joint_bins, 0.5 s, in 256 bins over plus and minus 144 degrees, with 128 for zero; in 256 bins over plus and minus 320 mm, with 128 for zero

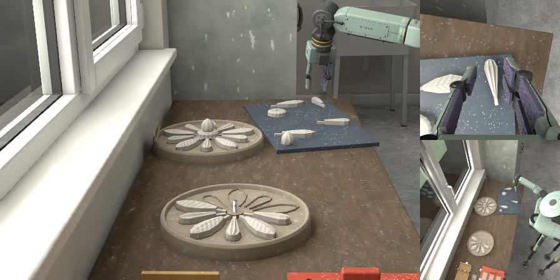R joints 85 99 -83 79 -100 88 60, 686 -492 76, 16 -31 -94, -91 -42 -2, 40. Torso joints 618. Base. Camera 268 1576 582, 34 -89 -31, -94 -35 -3

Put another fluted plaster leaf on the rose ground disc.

128 128 127 127 128 128 127 84 128 128 128 128
